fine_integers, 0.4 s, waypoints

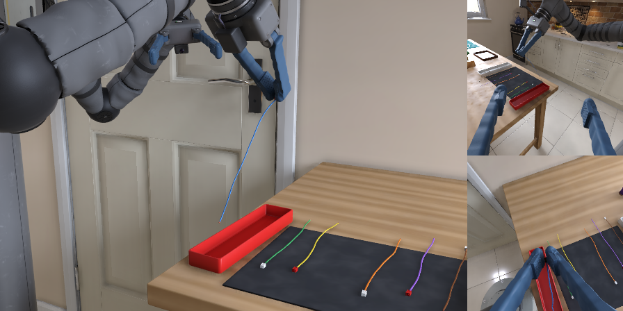R 552 -190 255, 44 43 -79, 71 -71 1, 4. L 400 122 292, 11 -95 -28, -99 -10 -8, 124. Camera 427 -1048 371, 6 97 -25, 100 -6 0
55159,-18968,25451,-25484,-10591,-8893,353,39982,12190,29159,14722,-14218,11869,12400

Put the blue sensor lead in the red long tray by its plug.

50803,-19171,25398,-24935,-11423,-8659,0,39983,12179,29158,14732,-14226,11864,12400
